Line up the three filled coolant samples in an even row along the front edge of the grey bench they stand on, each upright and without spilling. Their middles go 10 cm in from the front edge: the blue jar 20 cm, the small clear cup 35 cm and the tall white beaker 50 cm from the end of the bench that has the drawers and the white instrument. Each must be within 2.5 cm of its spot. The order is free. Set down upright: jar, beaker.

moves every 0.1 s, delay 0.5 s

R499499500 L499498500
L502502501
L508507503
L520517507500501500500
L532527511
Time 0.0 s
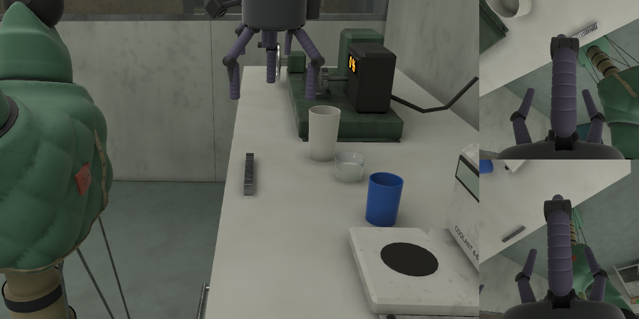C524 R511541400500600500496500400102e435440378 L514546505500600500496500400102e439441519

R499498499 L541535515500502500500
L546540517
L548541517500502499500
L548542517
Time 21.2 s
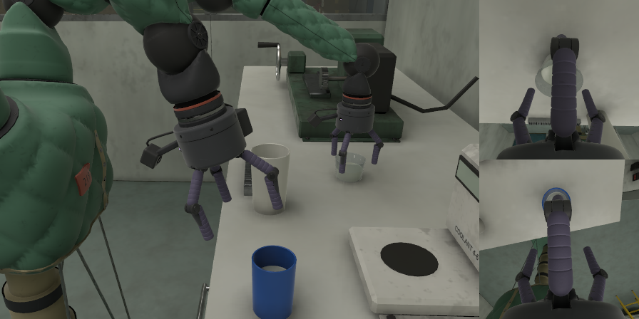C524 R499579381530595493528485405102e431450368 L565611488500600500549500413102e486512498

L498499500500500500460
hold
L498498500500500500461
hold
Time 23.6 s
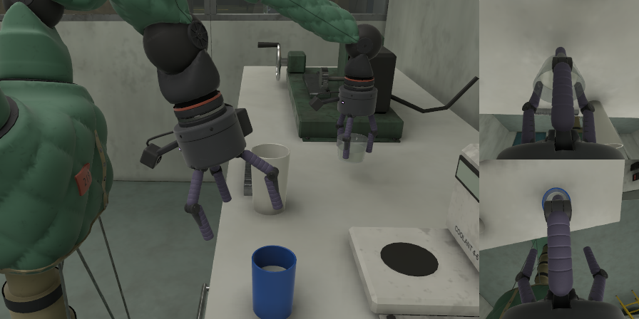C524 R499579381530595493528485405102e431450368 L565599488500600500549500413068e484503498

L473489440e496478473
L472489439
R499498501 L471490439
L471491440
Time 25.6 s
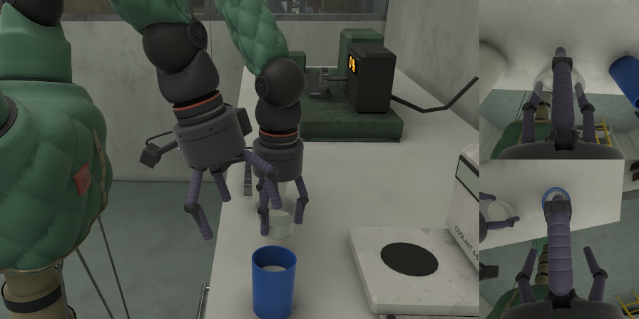C524 R499579381530595493528485405102e431450368 L513606416500600500549500413068e471483461

hold
hold
L499499501500500499534
hold
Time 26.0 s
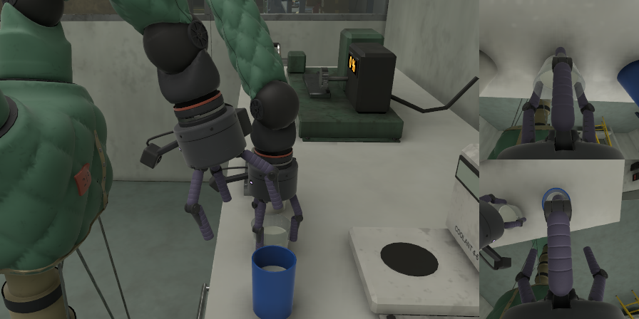C524 R499579381530595493528485405102e431450368 L513612416500600500549500413068e472487461

hold
hold
hold
hold
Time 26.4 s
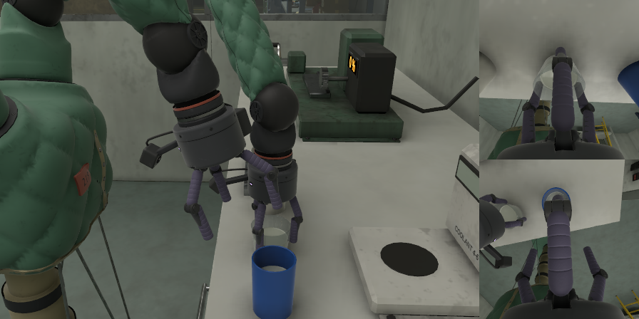C524 R499579381530595493528485405102e431450368 L513612416500600500549500413068e472487461

hold
hold
L499494501
L499486501
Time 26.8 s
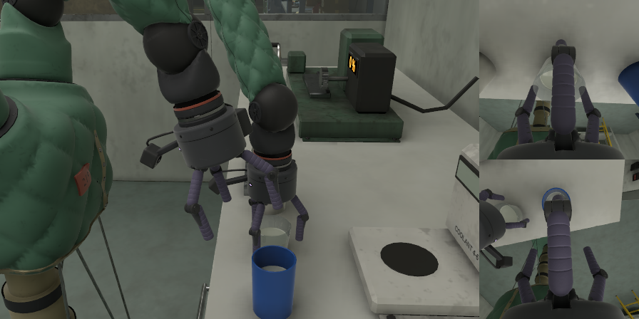C524 R499579381530595493528485405102e431450368 L513612416500600500549500413102e472487460

L496471503
L491455505
L481446510
L470445515
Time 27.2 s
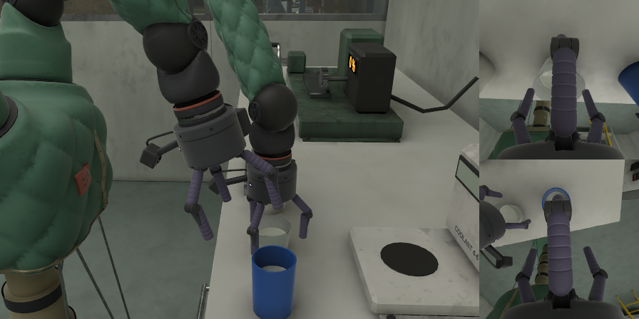C524 R499579381530595493528485405102e431450368 L513612416500600500549500413102e472487460

L460450521
L454456524
L457464522
L465473518
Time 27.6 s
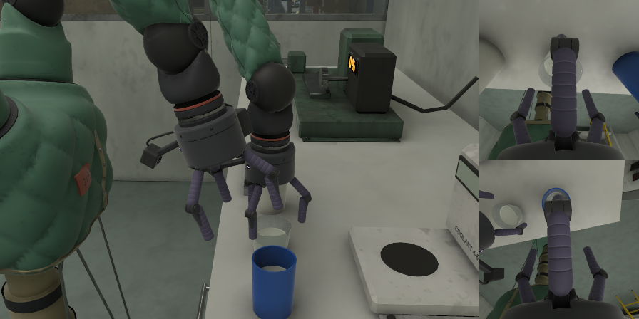C524 R499579381530595494528485405102e431450368 L510599417501600500549500413102e468476463

L478483512
L488492506
L495497503
hold
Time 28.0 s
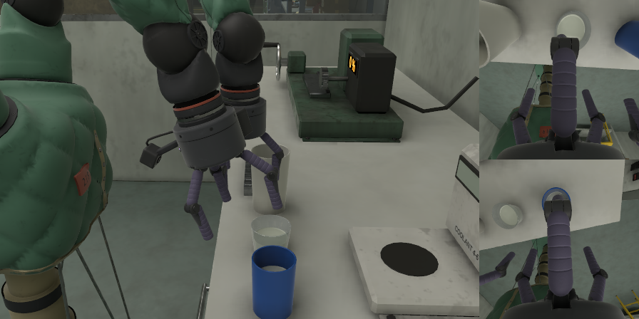C524 R499579381530595494528485405102e431450368 L496584424501600500549499413102e458459472

hold
hold
hold
hold
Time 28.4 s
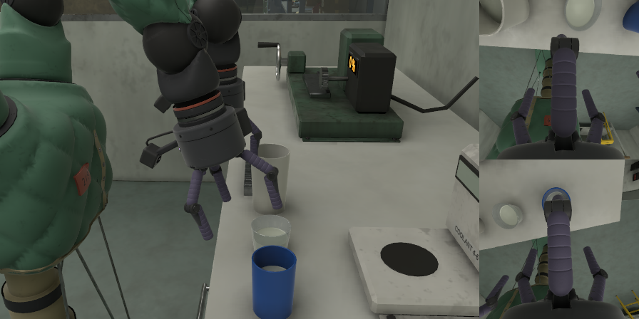C524 R499579381530595494528485405102e431450368 L491580427501600500549500413102e454454474

L500499501
hold
hold
hold
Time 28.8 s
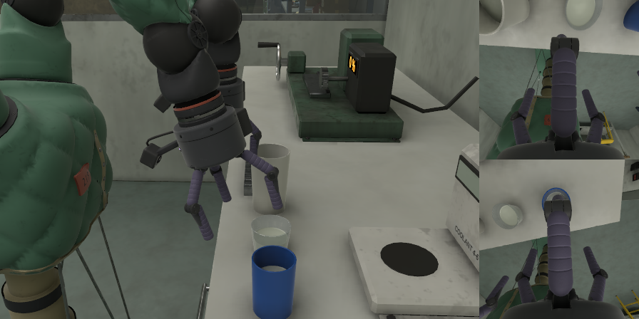C524 R499579381530595493528485405102e431450368 L491580427501600500549500413102e454454474

hold
hold
hold
hold
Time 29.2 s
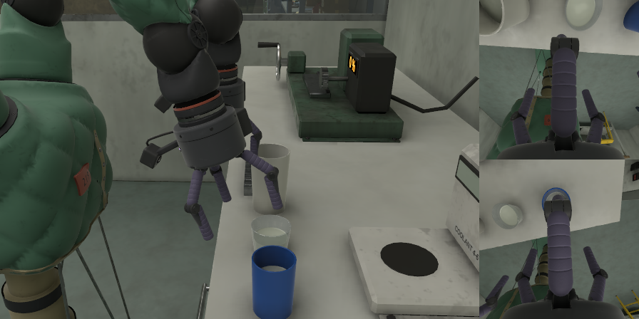C524 R499579381530595493528485405102e431450368 L491580427500600500549500413102e454454474

hold
hold
hold
hold
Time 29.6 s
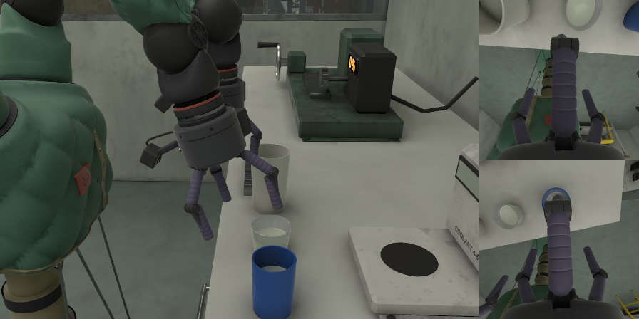C524 R499579381530595493528485405102e431450368 L491580427501600500549500413102e454454474

hold
hold
hold
hold
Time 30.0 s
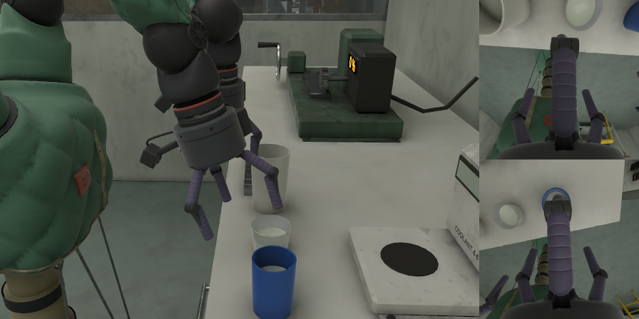C524 R499579381530595493528485405102e431450368 L491580427501600500549500413102e454454474

hold
hold
hold
hold
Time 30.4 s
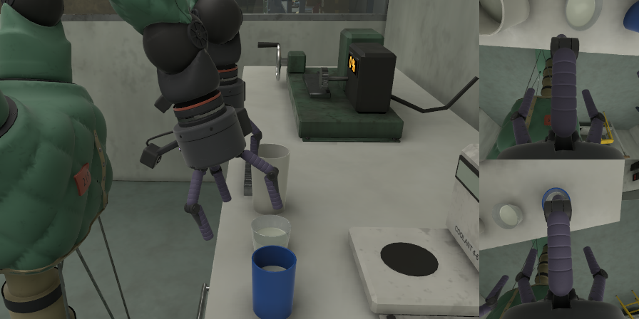C524 R499579381530595493528485405102e431450368 L491580427501600500549500413102e454454474

done
